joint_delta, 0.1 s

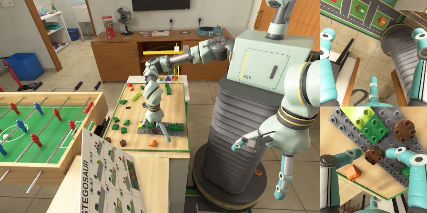R joints 54 59 -61 109 -147 115 49, 429 -351 41, 1 -3 -100, -73 68 -3, 105, tips 0 -34 147, 30 17 144, -98 56 127. L joints 111 26 -98 81 -110 117 -74, 530 137 304, 0 0 -100, 0 -100 0, 142, tips 0 82 147, 71 -41 147, -71 -41 147. Torso joints 337. Base. Camera 894 92 708, -59 -51 -62, -62 78 -5

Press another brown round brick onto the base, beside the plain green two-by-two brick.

R519509504506514518489501t500500500i499501502m500500500
